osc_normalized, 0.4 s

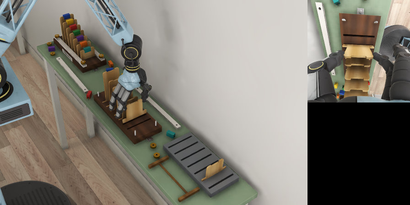R 589 -169 128, 0 0 -100, -100 -7 0, 76, tips 0 -51 176, 30 99 175, 0 48 178, -30 95 176. Base. Camera -60 -1420 1284, 40 66 -63, 86 -51 0

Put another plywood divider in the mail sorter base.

[0.003, 0.001, -0.134, -0.011, 0.007, -0.001, 0.19, 0.000, 0.000, 0.000, 0.000, 0.000, 0.000, 0.000, 0.000, 0.000, 0.000, 0.000, 0.000, 0.000, 0.000, 0.000]
